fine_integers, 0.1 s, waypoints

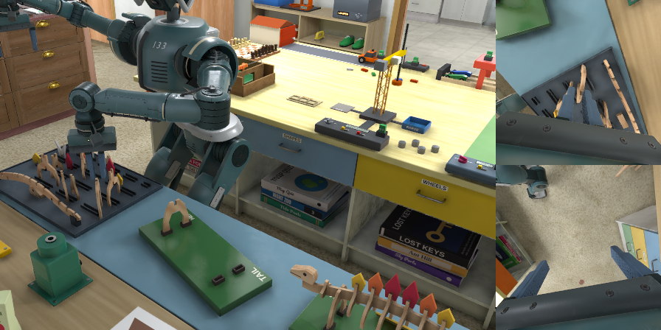R 367 -480 279, -1 0 -100, 100 2 -1, 110. L 449 250 131, 0 1 -100, 87 -49 0, 15. Base. Camera 875 1272 745, -60 -64 -49, -74 67 3
36690,-47996,27898,-21989,-22354,146,11000,44902,24959,13091,-27110,-15756,-42,1495,0,0,0

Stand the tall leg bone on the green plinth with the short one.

36718,-48003,27919,-21911,-22375,178,11000,45206,24241,12961,-26845,-16240,-58,1495,-25,6,1
